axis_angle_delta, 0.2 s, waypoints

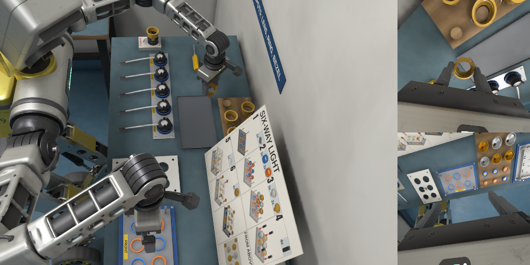R 301 -390 310, 0 0 -100, 0 -100 0, 110. L 527 163 90, 0 4 -100, -72 -69 -3, 46. Base. Camera 318 -680 1081, 12 55 -83, 99 -11 7

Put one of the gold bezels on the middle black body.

right position: 0.0 0.0 0.1; rotation: -0.88 -0.46 -0.12 0.1
left position: -5.1 1.6 0.6; rotation: 0.93 0.36 0.00 1.1; gripper: 4.3
